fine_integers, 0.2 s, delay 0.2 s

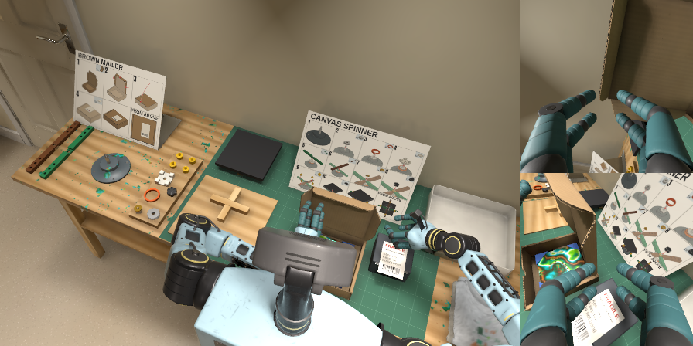R 539 -168 196, 40 67 -63, 89 -44 9, 28, tips 19 -22 131, 19 22 131, -19 22 131, -19 -22 131. L 467 67 250, 100 8 4, 5 -15 -99, 27, tips 18 22 131, 19 -22 131, -19 -22 131, -19 22 131. Base. Camera -227 -53 1270, 58 25 -78, 40 -92 0
53932,-16761,19629,-21234,-13812,-10912,2772,1885,-2226,13086,1857,2166,13085,-1857,2182,13057,-1857,-2189,13087,46715,6653,24985,-13194,10423,-12848,2741,1844,2183,13139,1857,-2179,13097,-1857,-2171,13112,-1857,2204,13132,0,0,0

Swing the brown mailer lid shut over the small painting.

53938,-16744,19623,-21238,-13799,-10903,2790,1885,-2230,13083,1857,2176,13080,-1857,2151,13071,-1857,-2176,13089,48580,14048,23773,-20303,12293,-11093,2728,1846,2263,13127,1857,-2202,13104,-1857,-2193,13119,-1857,2220,13138,9,-2,2
